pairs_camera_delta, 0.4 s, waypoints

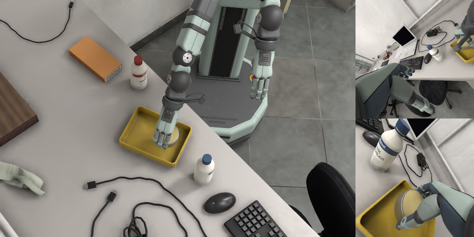R -29 54 1587, -6 48 87, -36 81 -47, 73, tips 11 -6 104, 18 80 106, 3 81 106, -11 78 102. L 226 -108 1474, -5 48 88, 6 -87 48, 81, tips 13 10 103, 18 -89 104, 3 -89 105, -11 -90 102. Camera 2389, 5 -48 -87

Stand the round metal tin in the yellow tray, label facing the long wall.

R: position x=-1 y=+13 z=+25 rotation rx=-0.3 ry=-0.3 rz=+0.2 grip=-15 thumb thumb_x=+0 thumb_y=+25 thumb_z=+2 index index_x=+0 index_y=-11 index_z=+2 middle middle_x=+0 middle_y=-11 middle_z=+0 ring ring_x=+1 ring_y=-7 ring_z=+0 | L: position x=+0 y=+0 z=+0 rotation rx=-0.1 ry=+0.0 rz=+0.0
